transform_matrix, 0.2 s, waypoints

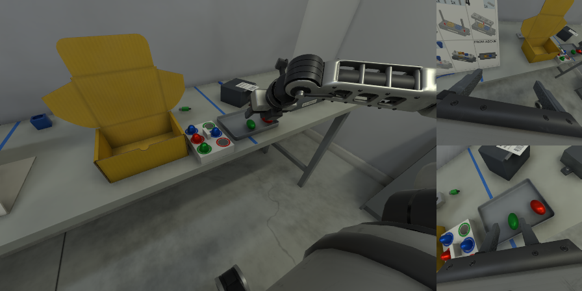R 448 -351 74, 64 -11 -76, -27 -96 -10, 42. L 284 336 218, 72 -38 -58, -45 -89 2, 110. Base. Head -28 42. Camera 114 -39 336, 66 -35 -67, -47 -88 0
right matrix: 0.715 -0.272 0.645 0.448 -0.268 -0.958 -0.107 -0.351 0.646 -0.097 -0.757 0.074; gripper: 0.042
left matrix: 0.525 -0.451 0.722 0.284 -0.245 -0.892 -0.379 0.336 0.815 0.022 -0.578 0.218; gripper: 0.110
base: 0.000 0.000 0.000
head: -0.489 0.731

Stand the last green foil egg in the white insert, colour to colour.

right matrix: 0.714 -0.279 0.642 0.447 -0.223 -0.960 -0.170 -0.358 0.664 -0.022 -0.747 0.069
left matrix: 0.525 -0.451 0.722 0.284 -0.245 -0.892 -0.379 0.335 0.815 0.022 -0.578 0.218
